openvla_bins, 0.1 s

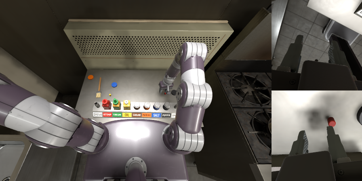R 228 5 879, -1 50 87, 99 -11 7, 37. L -455 164 612, 1 50 87, 97 -23 12, 49. Base. Head 0 60. Camera 1686, 0 -50 -87

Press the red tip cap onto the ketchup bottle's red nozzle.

135 129 128 129 129 130 102 128 128 128 128 128 128 134 128 128 128 128 128
